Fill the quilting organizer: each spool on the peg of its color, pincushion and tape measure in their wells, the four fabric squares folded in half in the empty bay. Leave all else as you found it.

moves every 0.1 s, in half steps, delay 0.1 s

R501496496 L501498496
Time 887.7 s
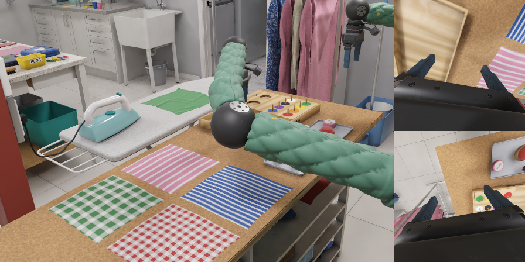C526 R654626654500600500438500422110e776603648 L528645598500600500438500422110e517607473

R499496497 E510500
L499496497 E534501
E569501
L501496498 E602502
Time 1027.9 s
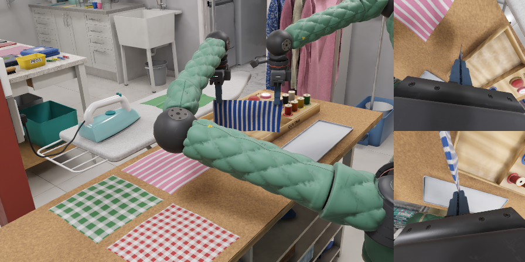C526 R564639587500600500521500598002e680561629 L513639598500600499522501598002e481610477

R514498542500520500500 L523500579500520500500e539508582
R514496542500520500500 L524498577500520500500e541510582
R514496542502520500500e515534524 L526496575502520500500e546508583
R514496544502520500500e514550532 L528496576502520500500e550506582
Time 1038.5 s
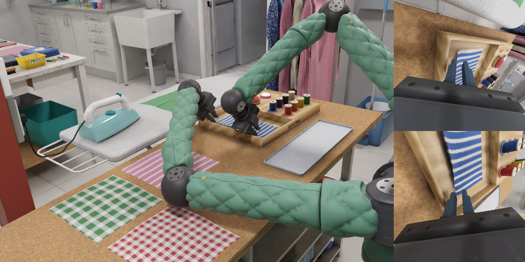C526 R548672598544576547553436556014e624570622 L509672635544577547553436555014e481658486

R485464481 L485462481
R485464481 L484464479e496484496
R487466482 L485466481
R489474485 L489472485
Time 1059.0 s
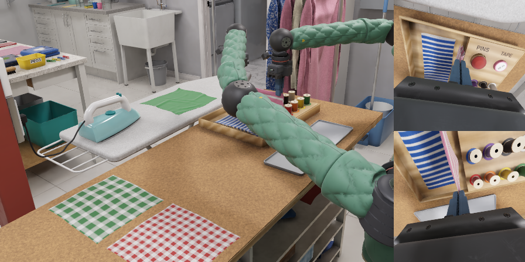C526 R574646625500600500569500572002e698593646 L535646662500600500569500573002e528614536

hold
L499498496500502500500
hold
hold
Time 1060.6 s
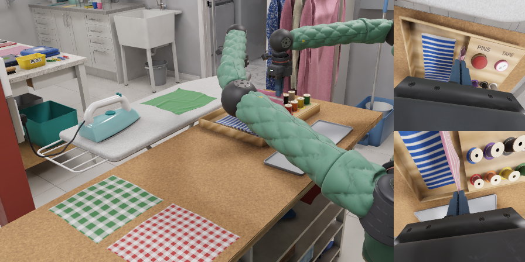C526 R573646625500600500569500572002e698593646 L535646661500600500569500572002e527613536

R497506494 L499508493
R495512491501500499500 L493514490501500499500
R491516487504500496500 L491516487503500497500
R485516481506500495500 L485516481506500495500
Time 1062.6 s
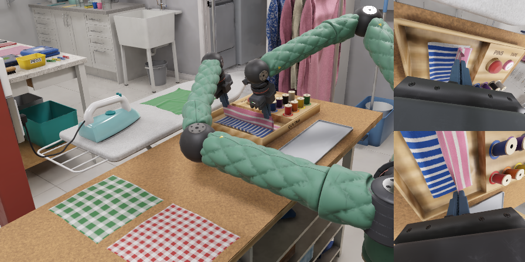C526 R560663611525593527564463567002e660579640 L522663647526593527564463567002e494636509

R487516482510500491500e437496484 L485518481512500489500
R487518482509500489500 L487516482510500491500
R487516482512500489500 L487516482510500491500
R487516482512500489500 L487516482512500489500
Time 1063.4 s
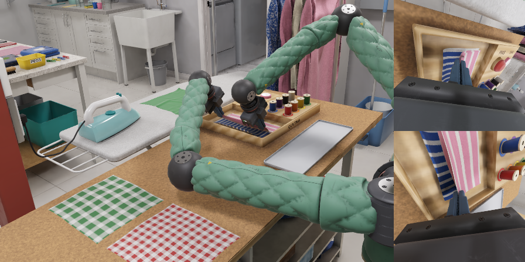C526 R554672604538583541557444560002e638576632 L516672641539583541557444560002e485652495

R489512485510500491500 L489514485510500491500
R491510487507500493500 L491510487507500493500
R493508490504500496500 L493504490506500495500
hold
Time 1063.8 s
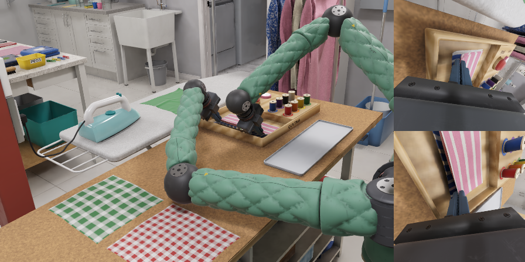C526 R552675602543577546554437556002e629576628 L513675638543578546554437556002e482658489

R500498497501500499500
hold
hold
R500498497500500500512 L500498497500500500512
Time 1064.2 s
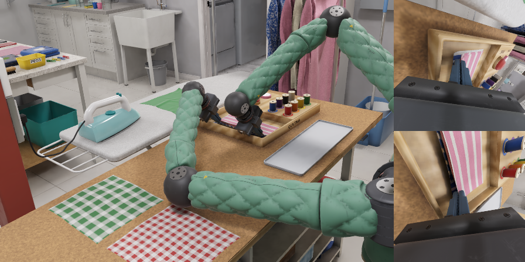C526 R551676601544577547553436555002e627576628 L513675638545576547553436555002e482659489

hold
hold
hold
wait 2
R497494494 L497492494
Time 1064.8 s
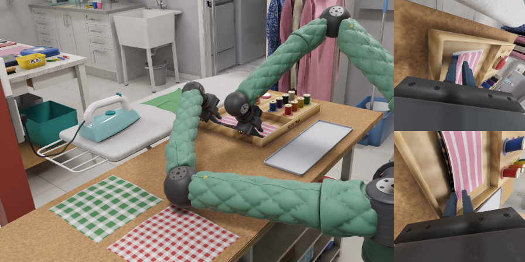C526 R551676601544577547553436555014e627576628 L513676638545576546553436555014e482660489

R493490490 L492488488
R487482482 L487482482
R483476478 L483476478
R481470476 L481468476
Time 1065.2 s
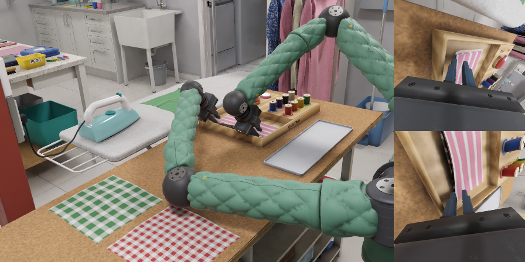C526 R549674599544577547553436555014e626575627 L511674636545577546553436555014e482659487

R483466478 L483464478
R484462479e478490482 L485462481
R485462481 L485464481
R484464482 L485464481
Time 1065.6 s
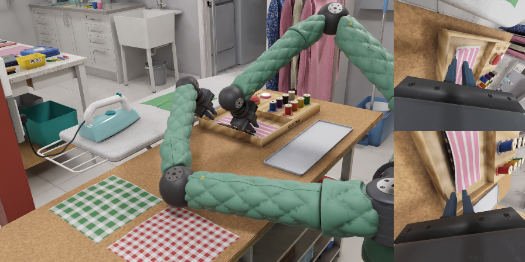C526 R545667595544577547553436555014e623572624 L507667632545576546553436555014e480657484

R485468484 L484468482e497488497
R489474485 L489474488
R495482491 L495480491
R499490496
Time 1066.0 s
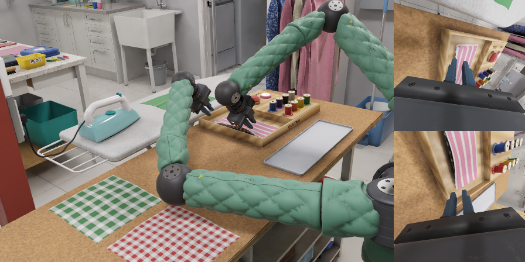C526 R543662592544577547553436555014e622569621 L504662629545576547553435555014e478653482

L500494497
hold
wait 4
L503498500
hold
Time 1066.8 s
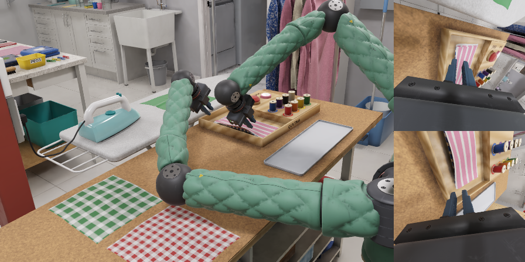C526 R542661592544577547553436555014e622569620 L504661629545576546553436555014e478653482

hold
hold
R502496496499498501500 L498496491499498501500
R502496490 L495494486
R501494483497494503500 L491494476498494504500
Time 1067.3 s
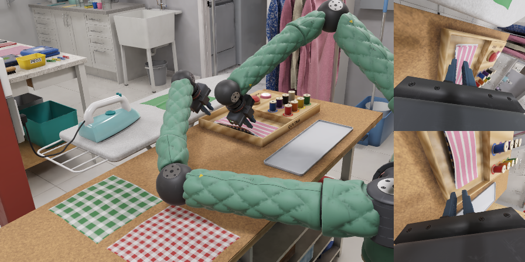C526 R542661592544577547553436556014e622569620 L504661629544577546553436556014e478653481

R498494477496490504500 L487494465496490504500
R496492471494488505500 L482492454494488505500
R496492466494486505500 L480490445494486505500e484488458
R493492460493482507500 L473490432493482507500e480482445
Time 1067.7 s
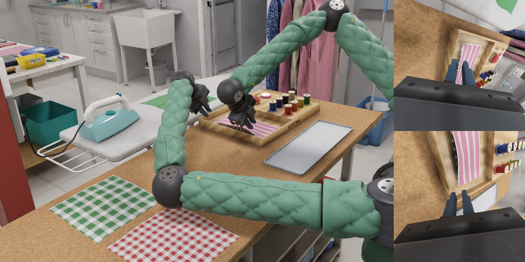C526 R542661588539579547551439561014e623569620 L501661622539579547551439561014e476651475

R494490454491480508526 L471488424490480507526e480480440
R492490450488478508500 L470490416488478508500e482482438
R491490451485476508500 L470490414485478508500e483480434
R491490451485476508500 L469488412485476508500e486480437
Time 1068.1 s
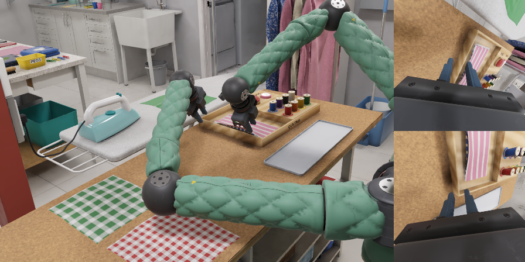C526 R540659580529584546545445571035e623568620 L496659608529584546545445571040e471646461

R489488453487478506500 L471488415487478506500e489480440
R491490451487478506500 L470490414487478506500e490482436
R488490451487478506500 L472490412486478505500e493480439
R488494451487476504500e483516502 L473492411487476504500e495486435
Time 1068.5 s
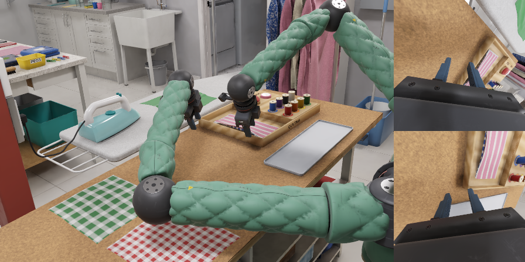C526 R538657570518589542534454582040e623569621 L489657590517589542535454582040e468641446

R485492451487476504500e479512500 L475490410487476504500e496488436
R484492450487478504500 L475494410487478504500e497490438
R484498450489480502500 L476498411489480502500e500492438
R484498450490478501500 L474496412490480501500
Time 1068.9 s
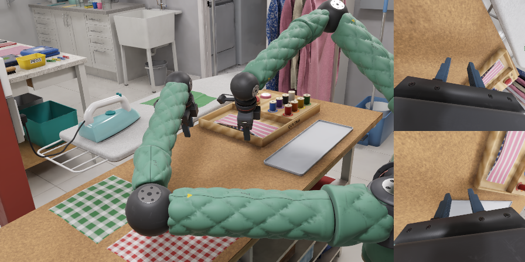C526 R534656560509593536522463590040e620570620 L483656571509593536521463590040e467637430

R484498450491480502500 L477496413490480501500
R483498448491480502500 L479498411490480501500
R481502450491480502500e461514490 L480500413491480502500
R480502448493480501500 L480500413493480501500
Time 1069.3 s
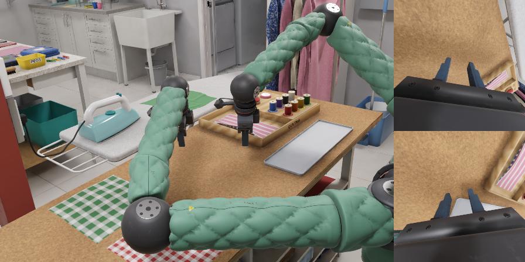C526 R530657549503595531508469595040e615572618 L478657553503595531508469595040e468636415

R480502448493480501500 L480500410492480500500
R480504448492480500500 L480504413492482500500
R478502449492480500500 L480502413492480500500e515504430
R480502448494482500500 L481500414494480500500e517504430
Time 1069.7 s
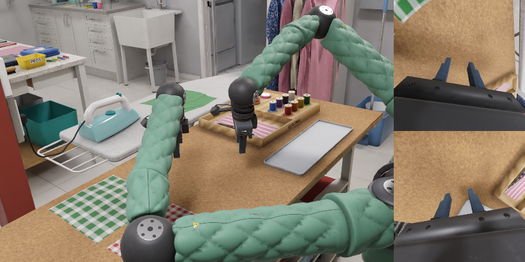C526 R526658538498597526494474596040e608574615 L473658535499597526495474596040e470636399

R478502447494480500500 L483500410494480500500e520504427
R477502445492480500500 L482502409493480498500e522506432
R476502446492480500500 L483502413493482498500e523504436
R475504449493480498500 L483502413493480498500
